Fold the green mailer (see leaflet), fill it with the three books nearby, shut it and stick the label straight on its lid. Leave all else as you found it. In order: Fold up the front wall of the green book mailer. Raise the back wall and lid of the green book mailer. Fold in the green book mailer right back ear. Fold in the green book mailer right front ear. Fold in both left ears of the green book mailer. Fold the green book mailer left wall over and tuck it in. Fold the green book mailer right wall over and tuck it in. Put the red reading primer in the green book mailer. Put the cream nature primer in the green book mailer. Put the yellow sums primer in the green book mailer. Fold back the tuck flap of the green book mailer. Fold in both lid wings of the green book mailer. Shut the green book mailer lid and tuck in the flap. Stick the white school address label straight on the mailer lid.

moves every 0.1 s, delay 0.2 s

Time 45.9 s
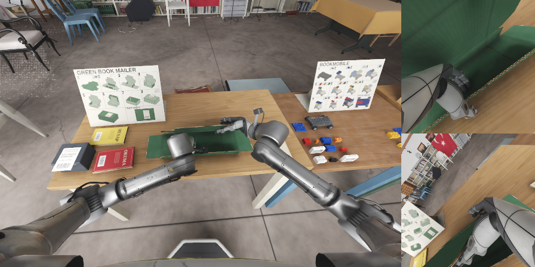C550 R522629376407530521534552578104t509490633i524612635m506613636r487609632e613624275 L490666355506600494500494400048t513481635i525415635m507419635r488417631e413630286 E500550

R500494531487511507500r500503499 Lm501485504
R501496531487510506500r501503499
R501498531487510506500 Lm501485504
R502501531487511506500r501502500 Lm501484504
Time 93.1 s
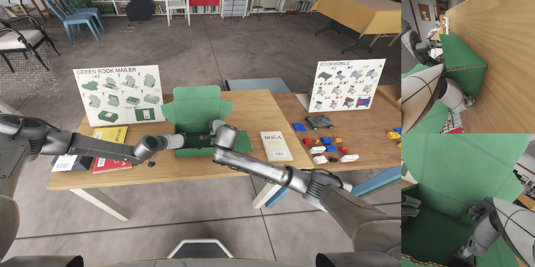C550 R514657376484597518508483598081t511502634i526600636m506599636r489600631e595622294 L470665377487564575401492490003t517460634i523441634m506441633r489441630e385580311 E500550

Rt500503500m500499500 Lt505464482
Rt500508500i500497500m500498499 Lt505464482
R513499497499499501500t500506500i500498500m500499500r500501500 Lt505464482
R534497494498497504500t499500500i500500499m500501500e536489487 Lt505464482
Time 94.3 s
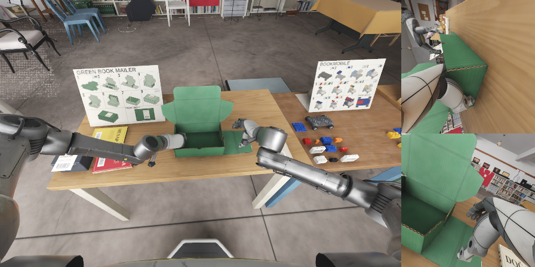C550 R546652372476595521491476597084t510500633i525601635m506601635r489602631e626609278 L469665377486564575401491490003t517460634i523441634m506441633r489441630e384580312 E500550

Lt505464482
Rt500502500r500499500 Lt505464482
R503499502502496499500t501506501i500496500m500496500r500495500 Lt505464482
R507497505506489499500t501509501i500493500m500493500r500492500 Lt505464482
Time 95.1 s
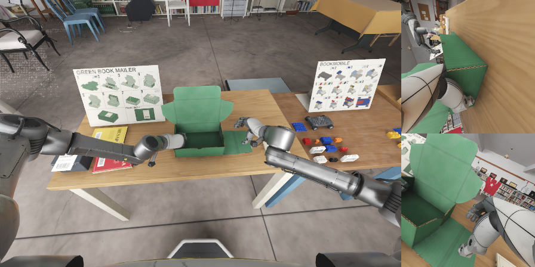C550 R549650375474593525472467590062t512512634i525591635m506591635r489591631e631602277 L469665377487564575401491490003t517460634i523441634m506441633r489441630e385580312 E500550

R512495508509483499500t500501500i500498500m500498500 Lt505464482
R512494508508483499500t500503500i500497500 Lt505464482
R512494508508483499500t499495501m500499501 L498503498504500500500t505464482
R512494508508483499500m500499500 L498497496509500500500t505464482
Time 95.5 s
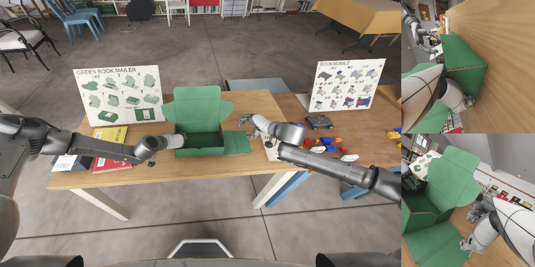C550 R555647379467590530447456573052t513518634i525585635m506587635r489587631e636593279 L469665377487564576401491490003t517460634i523441634m506441633r489441630e385580312 E500550

R512498508508483500500 L499493494513500500500t504464482
R512502507508483502500 L499490493516500501500t504464482i498519491e497515490
R513512507507484504500 L499488493517501501500t504464482e497513491
R514522507505484506500i500501500 L499488493516501501500t504464482
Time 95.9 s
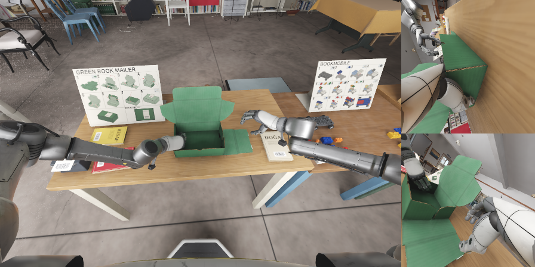C550 R559647382460586531433449554053t513516634i525585635m506586635r489587631e637584284 L469661375486552584401492488004t517460634i522441634m506440634r489441630e383583308 E500550

R509528506504485507500 L499491496512500500500t504464482
R502529505503487506500 L500495498t504464482
R493522503502491504500 Lt504464482m500508496
R484508502501495501500 Lt504464482
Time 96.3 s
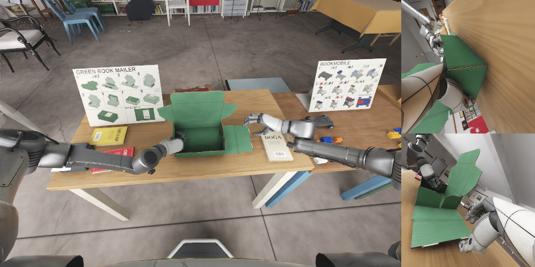C550 R563658385446580527429439535053t513516634i525586635m506586635r489587631e629590293 L469657374486539591401493487003t517460634i519441634m506440634r489441630e382587305 E500550

R478501500 L499499498501500500500t504464482
R476498500500498500500 Lt504464482
R480493498499500500500 Lt504464482
R485487495499503499500 Lt504464482
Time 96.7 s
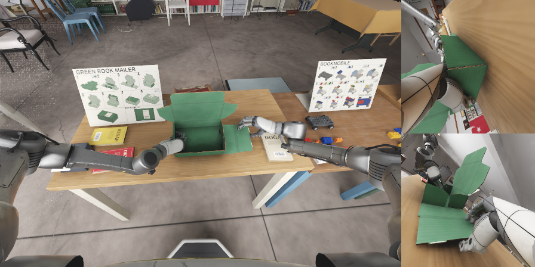C550 R555660386443578524428438531054t513515634i525586635m506586635r489587631e623593297 L469657374485538591401493487003t517460634i519441634m506441633r489441630e382587305 E500550

R486482491499505498500 L502502500497500499500t504464481
R489480489499506498500t501504500 L501507502491500499500t504464481
R489480488499507498500t501504499 L501510503487500499500t503464482
R489482488499507498500 L500512504486500499500t503464482i502519491
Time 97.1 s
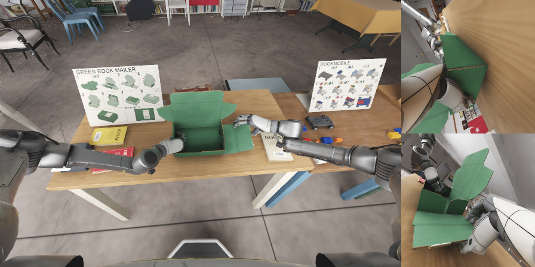C550 R550654383447580526428441536055t513514634i525586635m506586635r489587631e629590293 L469659374486544589401493488003t517460634i519441634m506441633r489441630e382586306 E500550

R487479487499507497500 L499513504487500499500t503464482
R483475484499507497500 L499513504487499499500t503464482e508490511
R477473486498506497500 L499510502491499499500t503464482
R473476492497504496500t500501501 L500506501497499500500t503464482
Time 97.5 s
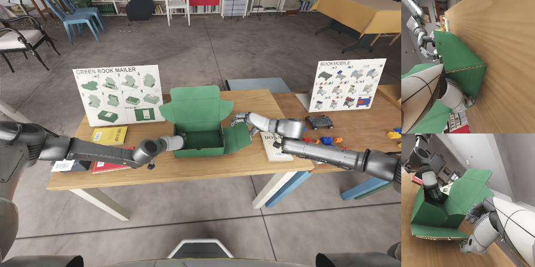C550 R543644377454584530430445546053t513517633i525586635m506586635r489587631e634588287 L469665376488563576401492490003t517460634i520441634m507441633r489441630e384581310 E500550

R468480498498500496500 L499505500t503464482
R465486502499497497500 Lt503464482
R463490504499496499500 Lt503464482
R464493505499496500500 Lt503464482
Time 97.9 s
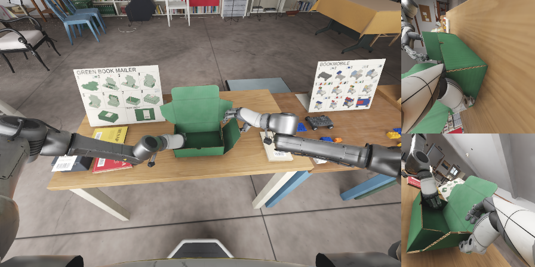C550 R532637377458586528428450547054t513516634i525586635m506586635r489587631e632584294 L469665377487564576401492490003t517460634i520441634m507441633r489441630e384580311 E500550

R473495503500496500500 Lt503464482
R487497501 Lt502464482
R510498500500495499500 Lt502464482
R534498500499488497500 Lt502464482
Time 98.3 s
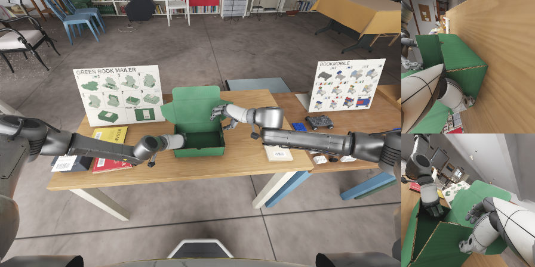C550 R521635378457587526425450544054t513516634i525586635m506586635r489587631e626582301 L470665377487564576401492490003t517460634i520441634m507441633r489441630e385580311 E500550

R548496501498484496500 Lt502464482
R552495501497483496500e503450511 Lt502464482
R550497500497482495500 Lt502464481
R548501498498482494500t500499500 Lt502464482r499502499
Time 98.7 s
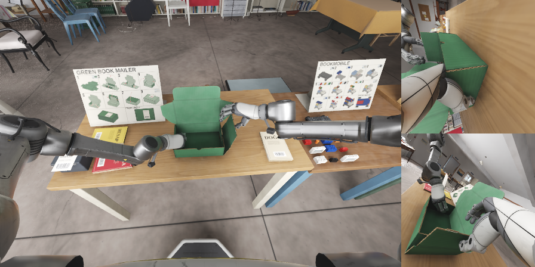C550 R541634378457589514415455526053t513517634i525586635m506586635r489587631e629563305 L469665377487564576401492490003t517460634i520441634m507441633r489441630e385580311 E500550

R546502497498482494500 Lt502464482
R545503496498482494500 Lt502464482
R543509497499484495500 Lt502464482
R543518498499487496500 Lt502464482
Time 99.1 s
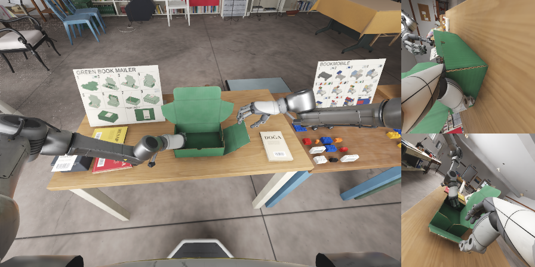C550 R558636376462592504408461506053t513516634i525586635m506586635r489587631e628555308 L469665377487564576401492490003t517460634i520441634m507441633r488441630e385580311 E500550

R535531499499492498500 Lt502464482
R523542500499496501500 Lt501464482
R511537499 Lt501464482
R504518499 Lt501464482
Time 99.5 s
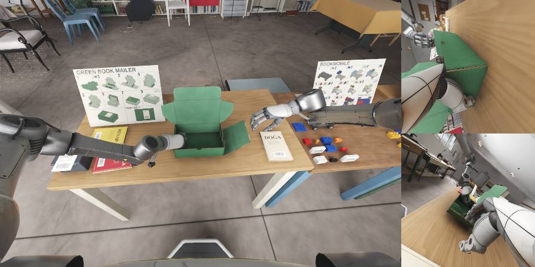C550 R572648376463593498407463494053t513516634i525586635m506586635r489587631e623565310 L469665377487564576401492490003t517460634i520441634m507441633r488441630e385580311 E500550

Lt501464481
Lt501464481
Lt501464482
Lt501464482m499508496
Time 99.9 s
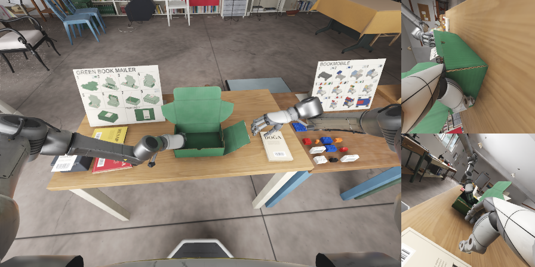C550 R574652376463593498407463494053t513516634i525586635m506586635r489587631e622569311 L469665377487564576401492490003t517460634i520441634m507441633r488441630e385580311 E500550

R495499499500501500500 Lt501464482
R481499495500501501500 Lt501464481
R467497492500501502500e499496503 Lt501464482m500508497
R462490494500501502500 Lt500464482
R461485497500501502500 Lt500464482
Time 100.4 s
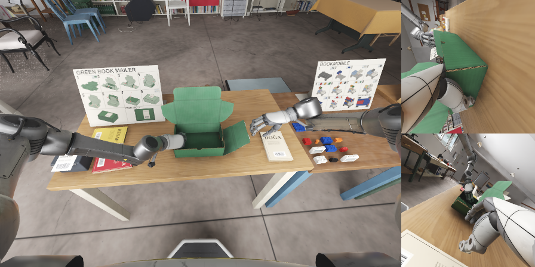C550 R568652374462592498408462495053t513516634i525586635m506586635r489587631e622567311 L469665376487564576401491490003t517460634i520441634m506441633r488441630e385580311 E500550

R461486498500500502500 Lt500464482
R460488498500500504500m501500500 Lt500464482
R460491498500500506500 Lt500464482
R460494497500500508500 Lt500464482
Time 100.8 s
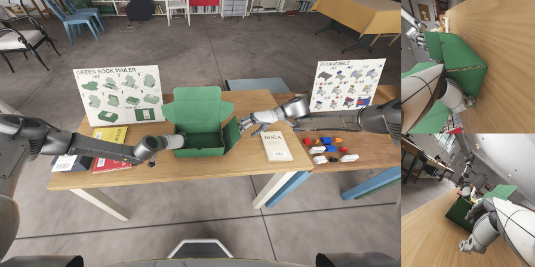C550 R552647373459591498409459496053t513516634i525586635m506586635r489587631e621565313 L469665377487564576401492490003t517460634i520441634m506441634r488441630e385580311 E500550

R462497497500500507500 Lt500464482
R465499498500500506500 Lt500464482
R469503498500500504500e486510508 Lt499464482m499508496
R472505498500500501500 Lt499464482
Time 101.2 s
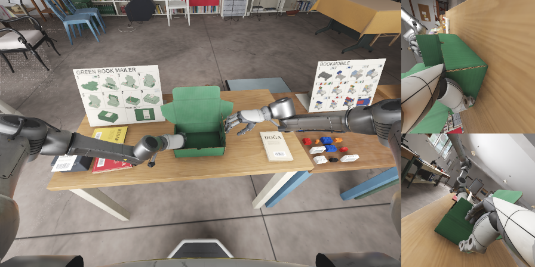C550 R535645372450587498413450496053t513516634i525586635m507585635r489587631e617570315 L469665376487564576401492490003t517460634i520441634m506441633r488441630e385580311 E500550

R475507499500500496500 Lt499464482r500501500
R479509499501500490500i501504501m499502501 Lt499464482m500507497
R485508499501500485500i501503501 Lt499464482
R489507499501500482500i500501500 Lt499464482r500502499
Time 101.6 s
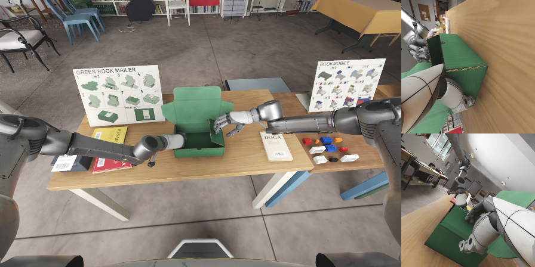C550 R525647372452588498413452496052t513516634i525585635m507584635r489587631e612569319 L469665377487564576401492490003t517460634i520441634m505441633r488441630e385580311 E500550

R493509499501500480500i500499500m500502501 Lt499464482
R496510499501500482500 Lt498464482
R499506500501500489500i500499500 Lt498464482
R500502500 Lt498464482
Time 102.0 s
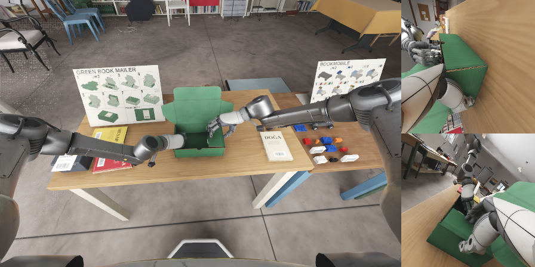C550 R522652372476597499403476496055t513515634i525586636m506586636r489587631e605559325 L469665377487564576401491490003t517460634i520441634m505441633r488441630e385580311 E500550

R500500500500500499500 Lt498464482
Lt498464482
R500501500501500499500t500502500i500498500m500497500r500498500 Lt498464482
R500504501505500497500t501505500i500495500m500494500r500495500 Lt497464481
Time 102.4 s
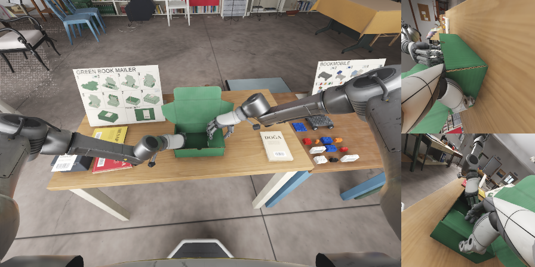C550 R522653372482598500402482496054t513516634i525586636m506587636r489587631e603557326 L469665376487564576401491490003t517460634i520441634m505441633r488441630e385579311 E500550

R500508502510501494500i500495500m500494499 Lt497464481
R500510502512501493500t500500499i500494500m500494499r500495500 Lt497464481
R501511502512501494500t500500499i500499500m500499500r500495500 Lt497464482
R502511502513501495500t500507499i499495499m500498499r500495500 Lt497464482
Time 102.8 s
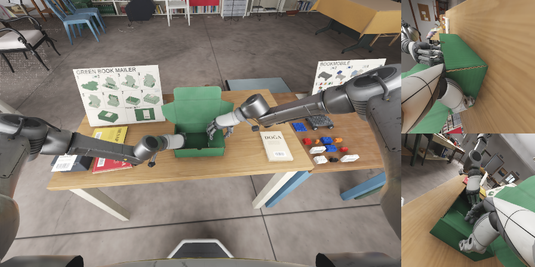C550 R522655373488599509401488495047t513519634i525582636m506582636r489582631e604557326 L470665376487564576401491490003t517460633i520441634m505441633r488441630e385580311 E500550

R503510502515501496500t501508499r500496500 Lt497464482
R504509503516501497500t500507499 Lt497464482
R504509503515501498500t500504500i500495500m500498500r500498500 Lt497464482
R503507502514501498500t500503500 Lt497464482
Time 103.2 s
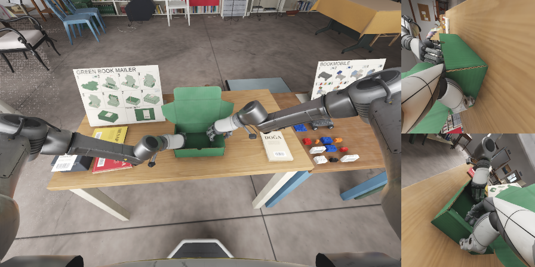C550 R523659375495596529400496495040t514524633i525580635m506580634r489577631e608560323 L470665377487564576401492490003t517460633i520441634m505441633r488441630e385580312 E500550

R503506502514500499500t500502500m500498500r500498500 Lt496464482
R503505503514500499500t500503500i499496499m500498500r500497500 Lt496464482
R503504502511500500500t500503500i499495499m500498500 Lt496464482
Rt500503500m500498500r500498500 Lt496464482
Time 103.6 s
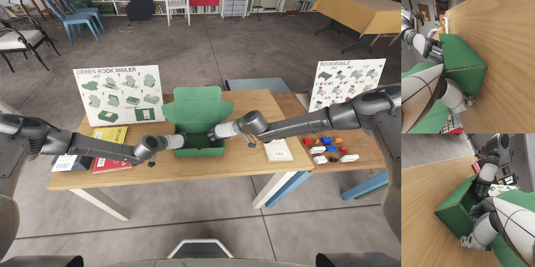C550 R525662377497588548400499495034t515527633i525577635m506578635r489575631e613569318 L470665377487564576401492490003t517460633i520441634m505441633r488441630e385579312 E500550

Rt500504499i500495499m500498500r500498500 Lt496464482
Rt500505499i500494499m500497500 Lt496464482
Rt500505499i500493499m500497500r500498500 L500500500500500500500t496464482
Rt500506499i499493499m500497500 Lt496464482
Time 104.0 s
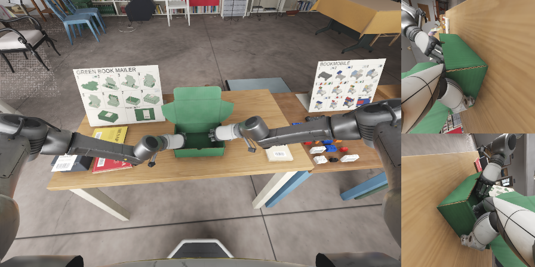C550 R525662377497584554400499495028t516531633i525575635m506575635r489572631e614572317 L470665377487564576401492490003t517460633i520441634m505441633r488441630e385580312 E500550

R500499499t500507499i499493499m500497500r500498500 Lt496464482m501508496
Rt500509498i499493499m500497500r500498500 L499500499t495464482
Rt500511497i499491498m500497499r500498500 Lt495464482m500508496
Rt500512497i499490498m500497499r500498500 Lt495464482m499509496
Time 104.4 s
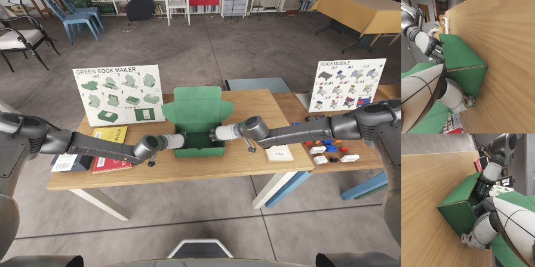C550 R525662377497584554400499495023t516533633i525573635m506571635r489569631e614571316 L470664376487564575401491490003t517460633i520441634m506441633r488441630e385579311 E500550

R500499500502500500500t500513496i499489497m500497499r500498500 L499502499t495464482
R502500501504500500500t501514496 L499505499t495464482m500508496
R503499501505500500500t501516495i499488497m500496499r500498500 L499505499t495464482
R502498502504500501500t501516495i499487497 Lt495464482
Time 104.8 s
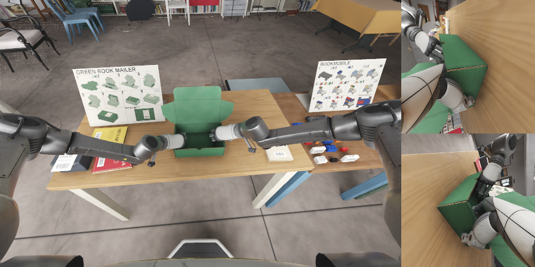C550 R525662377497583556400499495020t516534633i525572635m506570634r489567631e615573315 L470665376487564576401491490003t517460633i520441634m506441633r488441630e385579311 E500550

R502498502503500501500t501517495i499485497m500495499 Lt495464482
R503498502503500501500t501518494i498484496m500494499 Lt495464482
R503498502503500500500t501519493i498483495m500493498r500497499 Lt495464482
R503498502503500500500t501520493 Lt495465482
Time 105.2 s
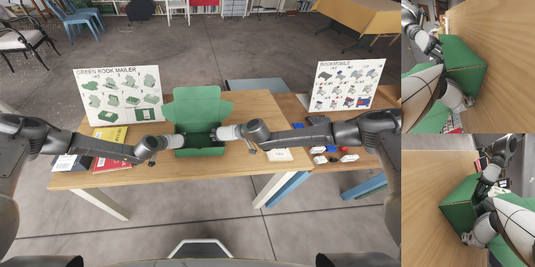C550 R526661378495580560400498494019t516536633i525572636m507570635r489566631e617577313 L470665377487564575401491490003t517460633i520441634m506441633r488441630e385579311 E500550

R503498502503500500500t501521492i498482494r500496499 Lt495465482
R503497502504500501500t501522492i497481494m499492497 Lt495465482
Rt501522491 Lt495465482
Rt501523491i497480494r500496499 Lt495465482
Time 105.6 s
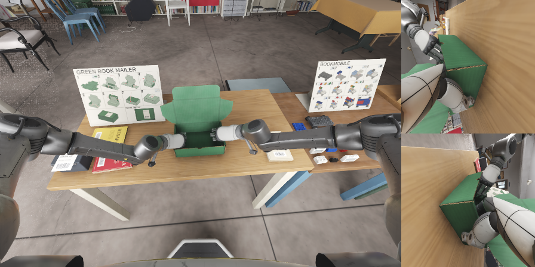C550 R526660379494577563400497493018t516536633i526572636m507570635r489566631e618579310 L470665377487564575401492490003t517460633i520441634m506441633r488441629e385579312 E500550

Rt502525490i497479493m500490496r500495498 Lt495465482m500508496
Rt501526489i498480493r500495498 Lt495465482
Rt502526489m500491497r500495498 Lt495465482
Rt501526489i498484494 Lt495465482
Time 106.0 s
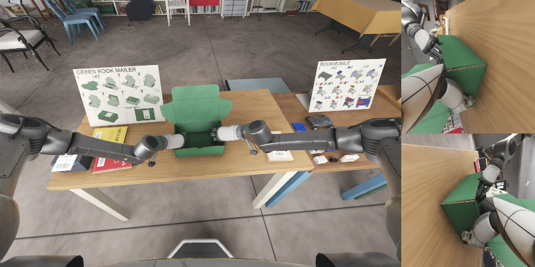C550 R527660379494577564400497493009t517540632i524565634m507565634r489564631e619580310 L470665377487564575401492490003t517460633i520441634m506441633r488442629e385579311 E500550

R499499499500500500500t501525488m499494498r500495499 L499505499t495464482
Rt501527488i498486495m499493498 Lt495464482
Rt501528487i498485494m500492497r500494498 Lt495464482
Rt501529486i498484494m500491497 Lt495464482
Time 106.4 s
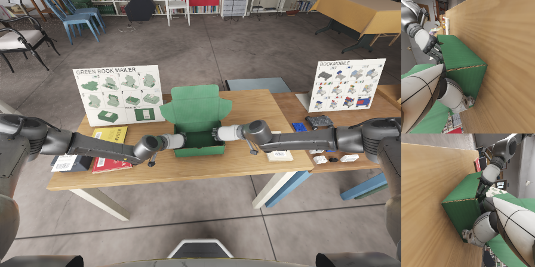C550 R527660379494576564400497493004t517542632i524561634m506563634r489564631e619580310 L470665377487564575401492490003t517460633i520441634m506441633r488442629e385580311 E500550

Rt501531485i498483493m500490496r500494498 Lt495464482
Rt501531485 Lt495464482
Rt501531485 Lt495464482
Rt501531485r500494498 Lt495464482
Rt501531485 Lt495464482
Rt501531485 Lt495464482
Rt501531485r500493498 Lt495464482
Rt501531485 Lt495464482r501501500
R499499499t500531485 Lt495464482
Rt500531484i496485493r500493497 Lt495464482
Rt500532484 Lt495464482
Rt500532484 Lt495464482r500502500
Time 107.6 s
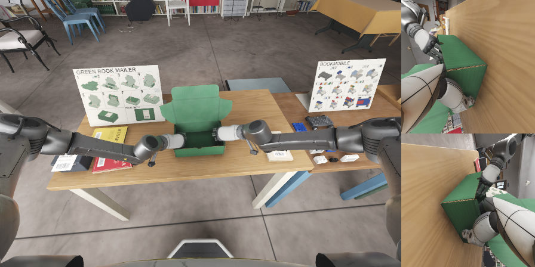C550 R527660379494576564400497493003t517541632i526560634m507562634r489562631e619579310 L470665377487564575401491490003t517460633i520441634m506441633r489442630e385579311 E500550

R499501500502500500500t499526488i497488495m499493496 Lt495464482
R498504501506500500500t498520492i497491497m499494497r500495498 Lt495464482
R498506502510500501500t497516494i498494498m500496498 Lt495464482r500503499
R498507502512500501500t496513496i499495499r501496499 Lt495464482m499508496
R499508502511500501500t496511496i500497499m500497499 Lt496464482
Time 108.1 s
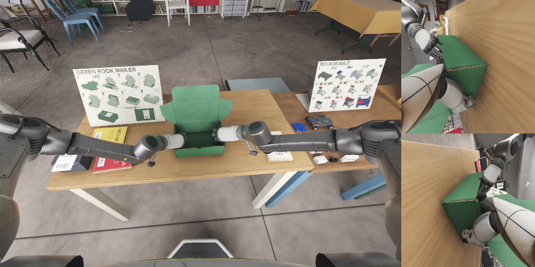C550 R526661379494573568400498493004t517541633i524561634m506562634r488562631e619586307 L469665377487564575401491490003t517461633i520441634m506441633r489442630e385579312 E500550

R500508502t495510496i500498499m500498499r500497499 Lt496464482
R500509501t495509497 Lt496464482m500507497
R500511501501501500500t495509497 Lt496464482
R500512501t495508497i500499500 Lt496464482
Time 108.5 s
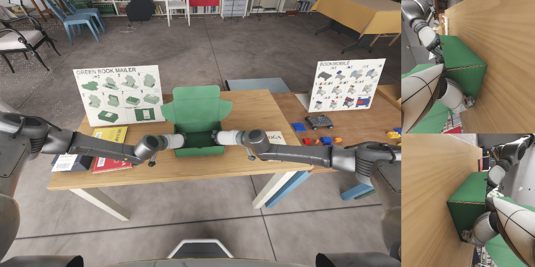C550 R526663381493565576400497493005t517540633i525561634m506562634r489562631e619596301 L469665377485564575401491489003t517461633i520441634m505441633r489442630e385579313 E500550

R500515501t500509497i499496499m500499500r500499500 Lt496464482
R500515501t500509497 Lt496464482
R501514501t500509498 Lt496464482
Rt500509498i500497499 Lt496464482
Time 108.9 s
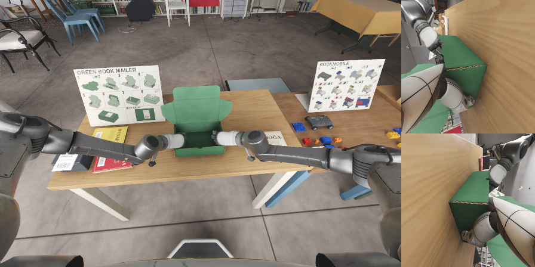C550 R526665381493566575400497494006t517539633i524560634m507561634r488562631e618596302 L469665378485564575401491489003t517461633i520441634m505441633r489442630e386579313 E500550

Rt500509498m500499500 Lt496464482
R500512501505499500500t500509498i500496499 Lt496464482
Rt500509497 Lt496464482
Lt496464482
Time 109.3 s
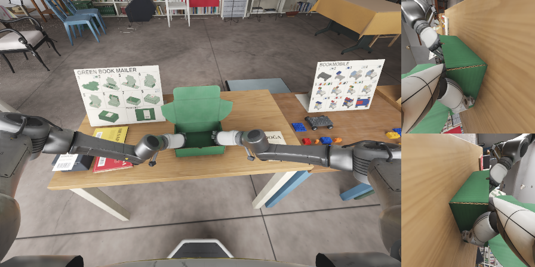C550 R527665381494567574400498494006t517539633i524560634m507562634r488562631e618594304 L470665378485564575401491489003t517461633i520441634m505441633r489442630e386579314 E500550

L500501501500500500500t496464482
Lt496464482
Lt496464482
Lt496464482
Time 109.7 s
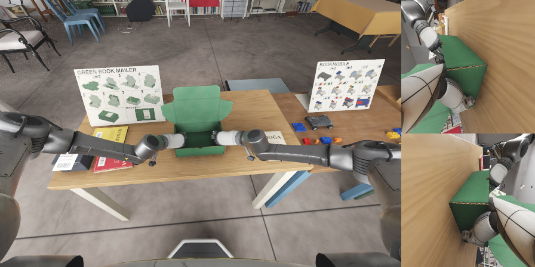C550 R526665381494567574400497494006t517539633i524560634m507562634r488562631e619594303 L470665378485565575401490488003t517461633i520441634m505441633r489442630e387579314 E500550

L500500501500500500500t496464482
Lt496464482
Lt496465482
Lt496464482
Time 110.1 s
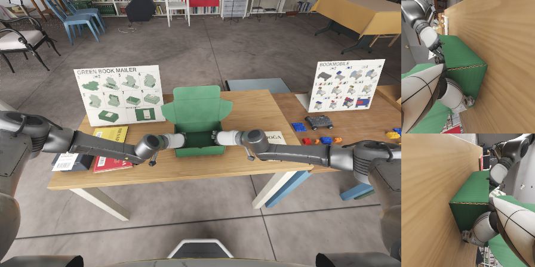C550 R527665381494567574400497494006t517539633i524560634m507562634r488562631e619594303 L470665378485565575401490488003t517460633i520441634m505441633r489442630e387578314 E500550

Rt500507498i500497499 Lt498472488i502516493m500506497
Rt500503499i500499500m500499500r500499500 Lt498488496i501506498m500502499r500501500
Rt500499500i500501500m500501500r500501500 Lt500501500i499500500m500499500r500499500
Li497499500
Rt500499500i500502500m500501500r500501500 Lm500499500r500499500
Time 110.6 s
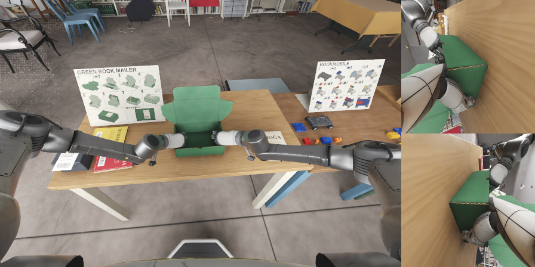C550 R526665381494567574400497494006t517539634i524560635m507562635r488562632e619594303 L470665378485565575401490488005t517461634i522440635m505441634r489442631e386579314 E500550

Rm500502500r500502500 Lt500500499i499499500m500499500r500499500
Rt500498500i501504501m500503500r500503500 Lt500502500i499498500m500497500r500497500
Rt499494500i501510501m500507500r500508500 Lt499507500i500493500m500492501r500491500
Rt498490500i501517501m500510500r500510500 L501501500t498510500i501486500m501488501r500487501
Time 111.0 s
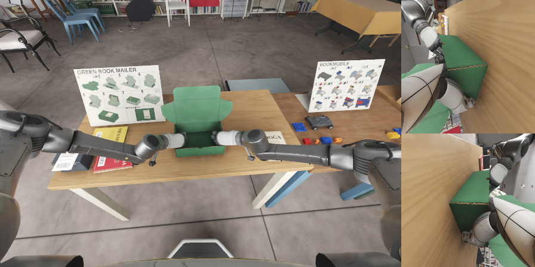C550 R527665381494568573400498494009t516537634i524561634m507564634r488564632e619594303 L470665378485565575401490488008t516463633i520438635m505439634r489440631e387578314 E500550

Rt498488501i501523501m500512501r500511500 Lt498511500i504484500m501488501r500486501
Rt498487501i501526501m500512501r500511500 Lt498510501i503486501m501488501r500488501
Rt498488500i502527500m500512501r500512500 Lt498510501i503489501m500489501r500488500
Rt498488499i502526498m500512500r500512500 Lt498511500i502488500m500488500r500488500
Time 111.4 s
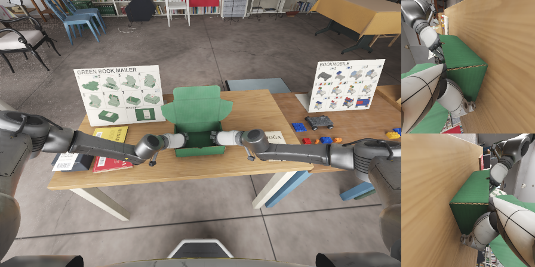C550 R527665381495568573400498495033t515526634i524575634m507576635r488576632e619593304 L470665378485565575401490488033t515474634i522423635m506426635r489426631e387579314 E500550

Rt498488500i502523498m500511500r500512500 Lt498511500i503483500m500488500r500488500
Rt498488500i502519497m500511500r500511500 Lt498511500i503479500m500489500r500489500
Rt498489500i501510499m500511500r500511500 Lt498511500i504477499m500489500r500489500
Rt498489500i499498503m500511500r500511500 Lt498511499i504475497m500489500r500489500
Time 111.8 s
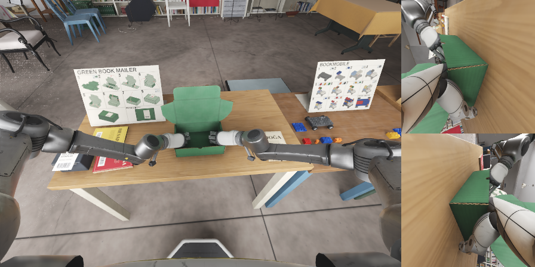C550 R527665381495569572400498495075t512509634i526609632m507592635r488593632e619593304 L470664378485564575401490488063t512488634i523410635m506409635r489409632e387579314 E500550

Rt498489500i499495504m500511500r500511500 Lt498511500i505475496m500489500r500489500
Rt498489499i499496503m500511499r500511499 Lt498511500i505476495m500489500r500489500
Rt499492499m500510500r500510499 Lt498511500i504485496m500489500r500490500
Rt499495499i500501501 Lt499507499i504493497r500492500
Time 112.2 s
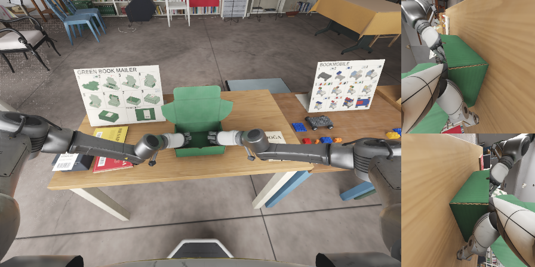C550 R527665381495569572400498495094t510496634i525609635m507604636r488605632e619593304 L470664378485564575401491488093t510501634i524386633m506397636r489396632e386579313 E500550

Ri500503499 Li503501500
Ri500504499 Li502503501
Li502506502
Ri500501500 Li502509504
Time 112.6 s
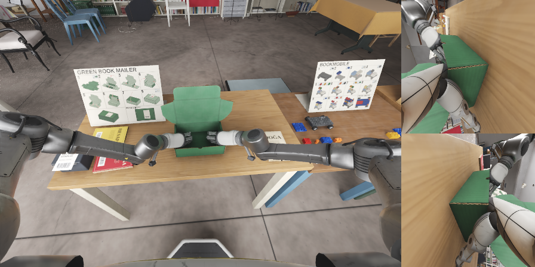C550 R527665381495569572400498495104t509490633i525611635m507612636r488613631e619593304 L470664378485565575401491488104t509510633i526377630m506388636r489387632e386579313 E500550

Li502512505
Li501515505
Li501516505
R499509502 L499502500i501515504
